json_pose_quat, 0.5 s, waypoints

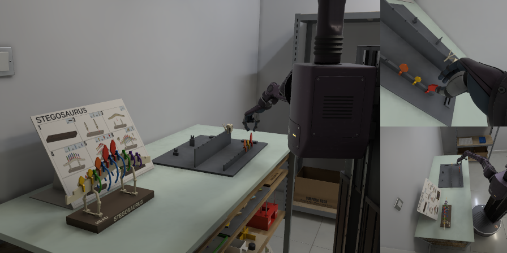R 137 -698 102, 1 0 -100, 91 -41 1, 15, tips 12 25 105, 20 53 105, 5 53 106, -8 34 55, -18 33 50. Base. Camera 342 908 474, 4 -97 -22, -100 -4 0
{"arm": {"position": [0.137, -0.698, 0.102], "rotation": [0.001, 0.840, 0.543, 0.003], "gripper": 0.015, "thumb": [0.012, 0.025, 0.105], "index": [0.020, 0.053, 0.105], "middle": [0.005, 0.053, 0.106], "ring": [-0.008, 0.034, 0.055], "little": [-0.018, 0.033, 0.050]}, "base": [0.000, 0.000, 0.000]}

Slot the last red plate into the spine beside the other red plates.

{"arm": {"position": [0.136, -0.698, 0.063], "middle": [0.005, 0.054, 0.106]}}
